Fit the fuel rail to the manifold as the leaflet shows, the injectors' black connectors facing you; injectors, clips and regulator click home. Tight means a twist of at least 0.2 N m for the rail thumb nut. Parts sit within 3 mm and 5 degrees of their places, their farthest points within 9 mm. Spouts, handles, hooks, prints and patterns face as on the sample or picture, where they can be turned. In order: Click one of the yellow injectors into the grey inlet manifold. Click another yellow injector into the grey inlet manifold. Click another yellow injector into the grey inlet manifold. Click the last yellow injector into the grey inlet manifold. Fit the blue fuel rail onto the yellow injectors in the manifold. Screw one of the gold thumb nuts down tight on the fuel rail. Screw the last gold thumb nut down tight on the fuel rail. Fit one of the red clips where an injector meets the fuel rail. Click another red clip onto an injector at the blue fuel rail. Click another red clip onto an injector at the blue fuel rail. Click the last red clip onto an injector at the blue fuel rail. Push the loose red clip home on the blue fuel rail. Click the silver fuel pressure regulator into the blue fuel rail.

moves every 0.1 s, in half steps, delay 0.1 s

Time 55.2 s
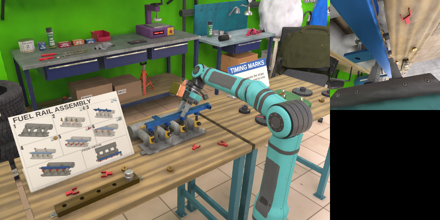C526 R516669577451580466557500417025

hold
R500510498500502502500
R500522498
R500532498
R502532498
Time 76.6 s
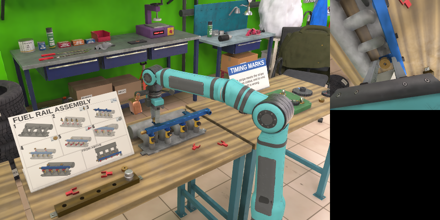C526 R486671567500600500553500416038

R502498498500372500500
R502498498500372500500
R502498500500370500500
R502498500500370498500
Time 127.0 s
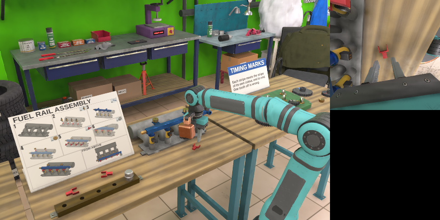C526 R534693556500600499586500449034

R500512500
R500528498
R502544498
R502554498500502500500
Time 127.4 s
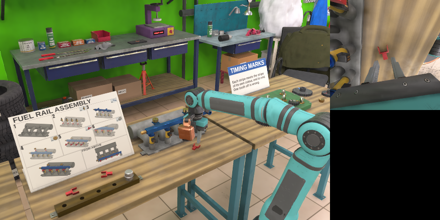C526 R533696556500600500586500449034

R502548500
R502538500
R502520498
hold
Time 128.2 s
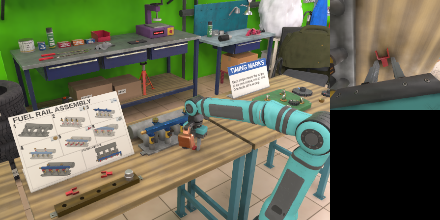C526 R533705556500600500585500448034

hold
hold
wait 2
R496480496500492500500
R486458491500482500500
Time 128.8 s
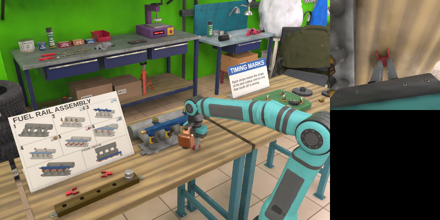C526 R533705556500600500585500448014

R461440478500462500500
R435436467500444500500
R410438454500428500500
R394438448500422500500
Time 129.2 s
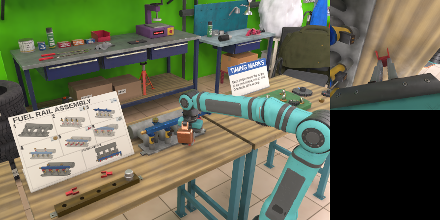C526 R525695552500600500596500472014

R386440446500418502500
R386444448498418502500
R390452454498422502500
R399462464498428500500
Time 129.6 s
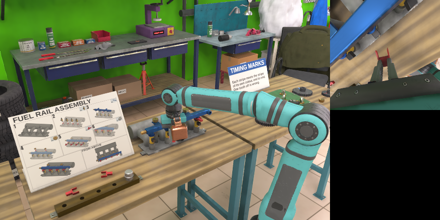C526 R505685543500600500597500523014

R421480483500442500500
R444494498500458500500
R470500505500478502500
hold
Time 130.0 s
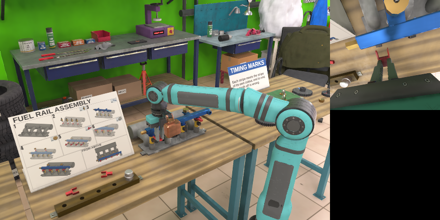C526 R491682540501600500584500554014

R500498500500498502500
hold
hold
R502498500
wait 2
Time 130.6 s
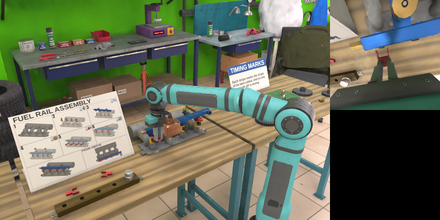C526 R490682540500600500583500556014

R502498502
hold
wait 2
R496496510
R487494522
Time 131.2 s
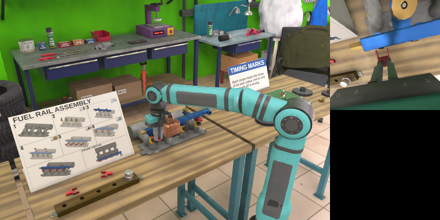C526 R490682541500600500583500556014

R479496529500500498500
R479498531
R479498531
R481496529
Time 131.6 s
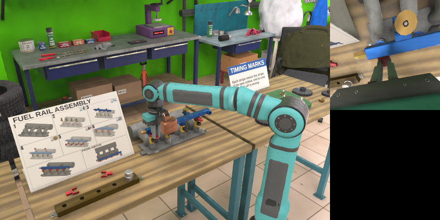C526 R486682545501600500583500556014

R487496520
hold
hold
R491496516
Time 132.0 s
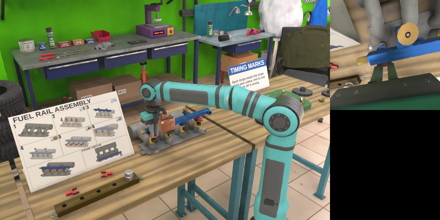C526 R485682547502600498583499556014

hold
R491496514
R496496508
R500496502
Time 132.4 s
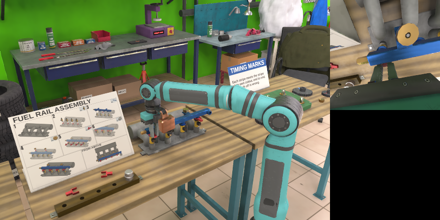C526 R485682547502600497583500556014

R504496498
R504496498
R504494498
hold
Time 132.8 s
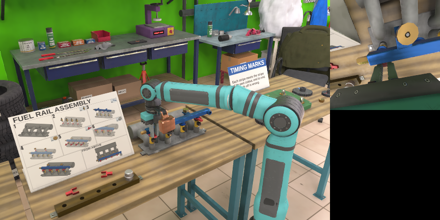C526 R485682547501600499583500556014

hold
R504494498502500502520
hold
hold
hold
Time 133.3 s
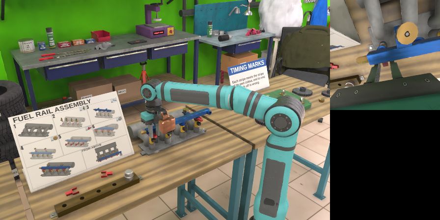C526 R485681547501600499583500556034

hold
hold
R498488490500512500500
R493476480500528500500
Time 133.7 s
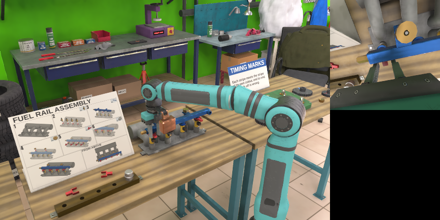C526 R485681547500600499583500556034

R480476459500548500500
R468484441500564502500
R459498424500574500500
R453506414500578500500
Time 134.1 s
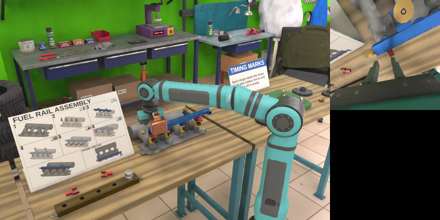C526 R481678539500600500596500527034

R447512414500580500500
R441516418500582502500
R433516425500582502500
R427518433500582502500
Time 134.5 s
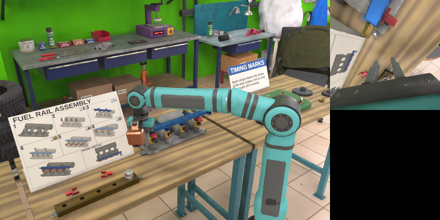C526 R471680524500600500597500476034

R420516443500582502500
R414516451498582502500
R409518460498580502500
R407520466498580500500
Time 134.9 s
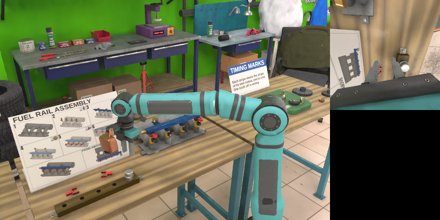C526 R456684514500600500573500431034

R413524471500578500500
R423528475500572500500
R447532482500556502500
R468532489500540502500
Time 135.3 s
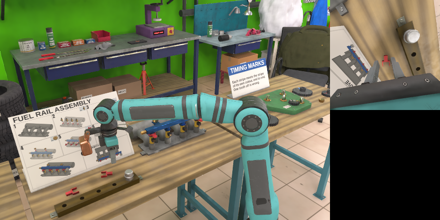C526 R440689509501600500533500405034

R488520494500522502500
hold
hold
hold
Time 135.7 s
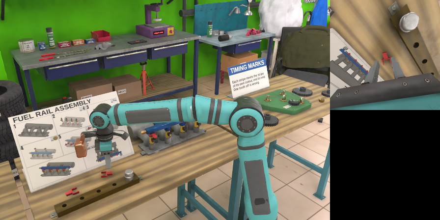C526 R437693508500600500519500402034

R502512500
R502528500
R502546500
R504552500
R504548500
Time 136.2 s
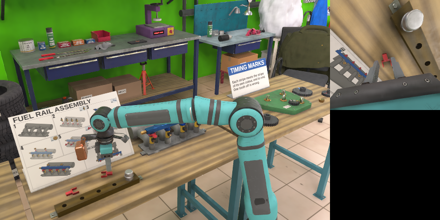C526 R437697508500600500520500402034

R504538500
R502520500
hold
hold
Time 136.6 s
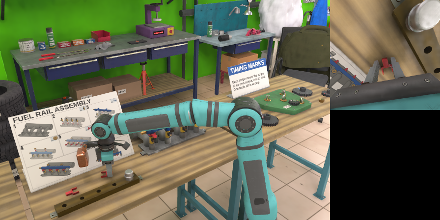C526 R437705508500600500520500402034

R504498498500500500467
hold
hold
R502496500
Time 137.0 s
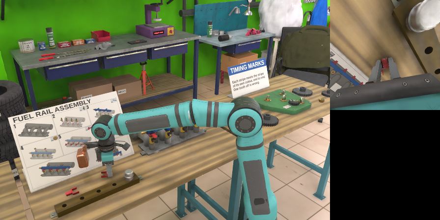C526 R437705508500600500520500402014

hold
hold
R504474500500504500500
R512450502500510500500
R536430507500522502500
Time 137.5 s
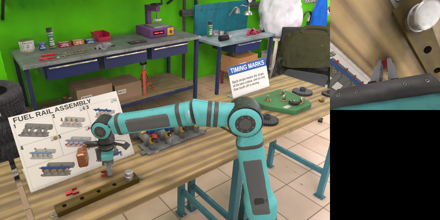C526 R437703508501600500518500402014

R562428512500532500500
R589436519500538500500
R605452524500540500500
R617466529500542500500
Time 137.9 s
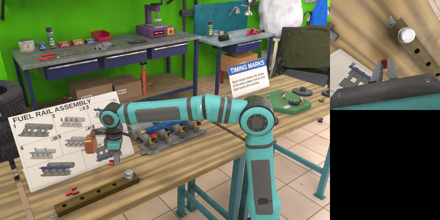C526 R448692511500600500499500400014

R621474531502542500500
R621478537502542498500
R616478543500544498500
R612478550500544498500
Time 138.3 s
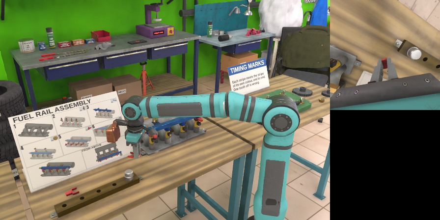C526 R470687517500600500472500404014

R610480558500544500500
R605480568502542500500
R601480576502542500500
R595478584502542498500
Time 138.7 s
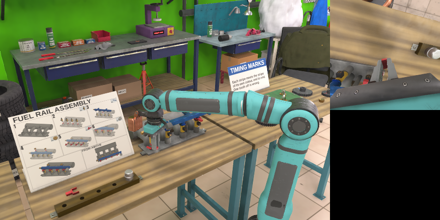C526 R489684527499600499446499416014

R591480588500542498500
R583484591500542498500
R571490589502540498500
R547498578502532498500
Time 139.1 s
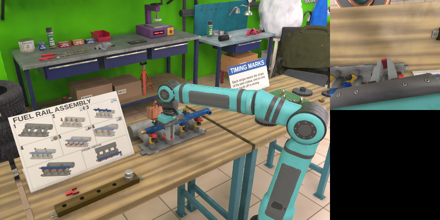C526 R505681543500600499426499433014

R524504561502522500500
R507506536502512500500
hold
hold
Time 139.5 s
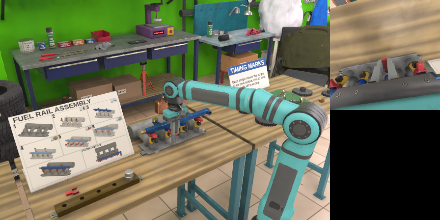C526 R510682553500600499417500444014

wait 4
R500498498
hold
hold
hold
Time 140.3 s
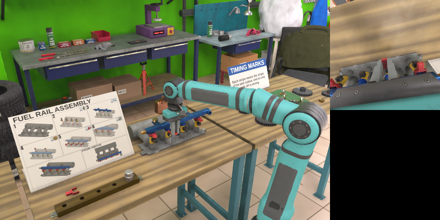C526 R509682553500600500417500444014

R496498508
R489498518
R485498525
R485498525
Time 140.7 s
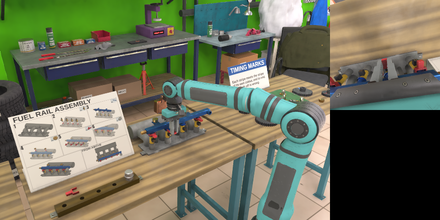C526 R508682555500600500417500444014

R485498525
R483498525
R483498525
R485498523
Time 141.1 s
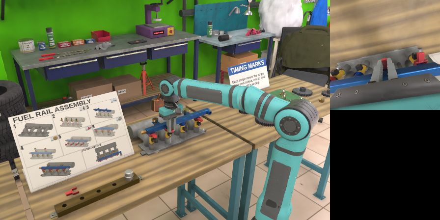C526 R505682560500600500417500444014

R487498520
hold
hold
R489498518
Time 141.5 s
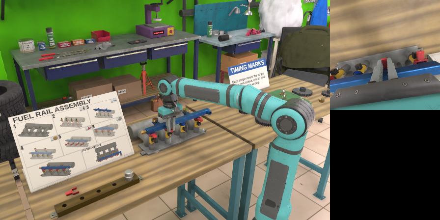C526 R505682560502600497417500444014

hold
R491498516
R496498510
R500498502
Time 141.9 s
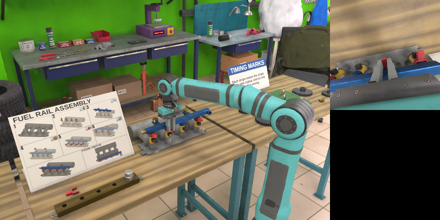C526 R504682560502600497417500444014

R502496500
R504496498
R504496498
hold
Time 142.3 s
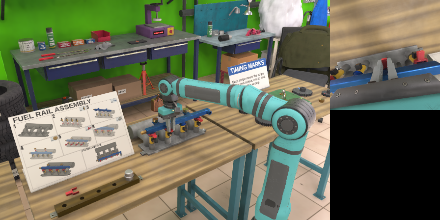C526 R504682560501600498417500444014

hold
R504496498502500502520
hold
hold
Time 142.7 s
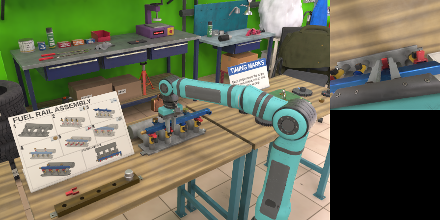C526 R505682560500600499417500444032

hold
hold
hold
R496476492502508500500
R489454482500516500500
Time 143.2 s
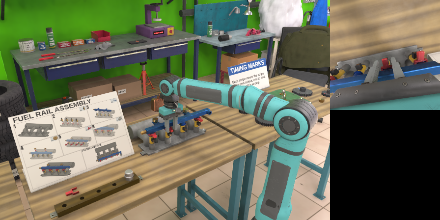C526 R505681560500600500417500445034

R469444461500526500500
R448454438500534500500
R429474417500540500500
R420492405500542500500
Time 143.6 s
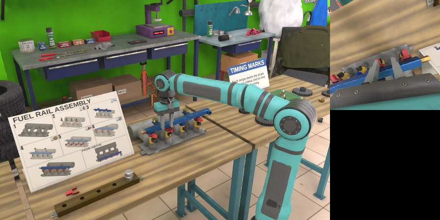C526 R498673552500600500409500459034

R416506401500542500500
R414514399500542500500
R412516401498540500500
R410516402498540502500
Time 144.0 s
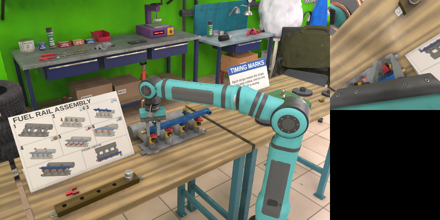C526 R482674535501600501401501485034

R408516406498540502500
R405514408500542502500
R403516410498542500500
R401516414498542500500
